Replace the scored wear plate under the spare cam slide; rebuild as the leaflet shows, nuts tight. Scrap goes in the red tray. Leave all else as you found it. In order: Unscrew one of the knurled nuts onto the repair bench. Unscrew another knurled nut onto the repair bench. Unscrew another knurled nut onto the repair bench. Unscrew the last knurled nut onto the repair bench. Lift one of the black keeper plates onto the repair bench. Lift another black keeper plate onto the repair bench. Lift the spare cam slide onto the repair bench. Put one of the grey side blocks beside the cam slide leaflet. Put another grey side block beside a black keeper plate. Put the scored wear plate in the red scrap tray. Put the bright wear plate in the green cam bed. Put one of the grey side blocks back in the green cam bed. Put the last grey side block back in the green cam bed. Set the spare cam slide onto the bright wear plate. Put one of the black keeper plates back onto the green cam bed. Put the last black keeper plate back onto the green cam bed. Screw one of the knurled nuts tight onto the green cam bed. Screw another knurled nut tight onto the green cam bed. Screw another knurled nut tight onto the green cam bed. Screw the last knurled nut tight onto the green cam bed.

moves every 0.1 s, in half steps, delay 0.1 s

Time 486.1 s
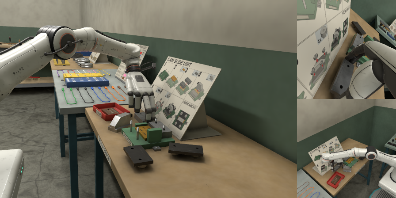C515 R497591512501600500538500408121t521495677i534638678m509637678r486557594l470556585e427513452

Rt500503500i500498500m500498500
Rt500505500i500496500m500495500
Rt500505500i500496500
Rt500505500i500496500m500495500
Rt500505500i500496500m500495500
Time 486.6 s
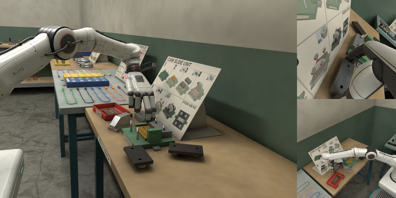C515 R498591512501600500538500408111t521501677i534633678m509633678r486557594l470556585e427513452

Rt500504500i500496500m500495500
Rt500499500i500496500m500501500
Rt501517501i499493501m500492500r500500498l500500498
Rt502537498i499484501m500483498r500500496l501500496
Rt503552493i498476500m499475496r500500496
Rr500500496l501501496
R498492496i498474499m499474496r500500496l501501496
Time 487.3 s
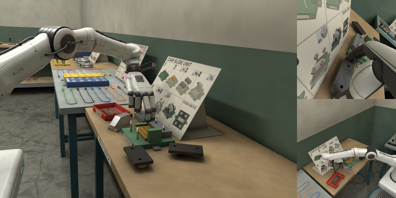C515 R497591512501600500538500408101t522507677i534630678m509630678r486557590l470556581e427513452

R498488496r500501496
R498478496r500501496l500501497
R498470496m500474496r500501496l500501497
R499474498
R499480498r500501497l500501497
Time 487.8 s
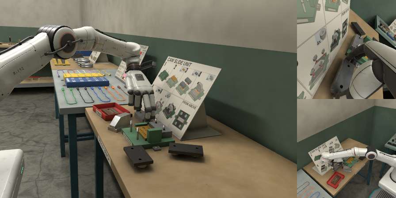C515 R497589512500600500538500408101t522507677i533629678m509629678r486557584l470558576e427512452

hold
Rt502550492r499502498l500501498
R498490495
R496478482
R494462467r500502498
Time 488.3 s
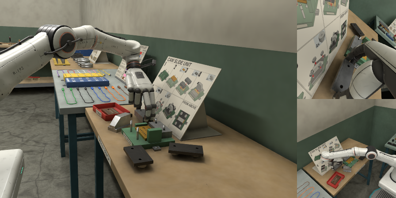C515 R497587512500600500538500408101t522507677i533629678m509629678r486559581l469559572e426510451

R491444445
R489436426
R485444412
R485458406
R482470401
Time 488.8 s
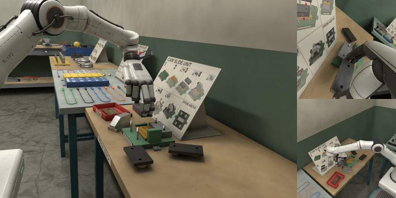C515 R495576497501600502539501408101t522507677i533629678m509629678r486561579l469559572e422492439

R483474398
R483480396
R484486400
R485490417
R490490437
